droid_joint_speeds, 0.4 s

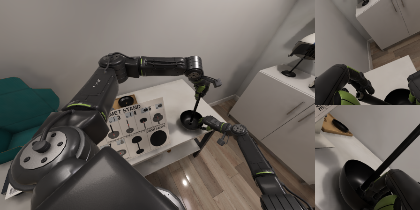R joints 47 5 -50 45 92 -47 -72, 571 68 50, 9 35 -93, 25 90 37, 0, tips 14 38 124, 22 51 124, 6 52 126, -10 43 56, -22 41 51. L joints 90 40 -90 94 64 -63 48, 585 142 266, 0 0 -100, -97 23 0, 22, tips 16 -29 124, 24 -65 125, 6 -66 125, -10 -40 65, -22 -40 59. Torso joints 465. Base. Head 37 46. Camera 89 50 674, 55 41 -73, 60 -80 0

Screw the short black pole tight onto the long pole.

[0.00, 0.00, 0.00, 0.00, 0.00, 0.00, 0.00, 0.99, 0.000, 0.000, 0.000, 0.000, 0.000, 0.000, 0.000, 0.000, 0.000, 0.000, 0.000, 0.000, 0.000, 0.000, 0.000, 0.02, -0.59, -0.03, -0.34, -0.32, -1.28, 1.95, 0.78, 0.000, 0.000, 0.000, 0.000, 0.000, 0.000, 0.000, 0.000, 0.000, 0.000, 0.000, 0.002, 0.000, 0.000, 0.000, 0.000, 0.000, 0.000, 0.000, 0.00, 0.00]
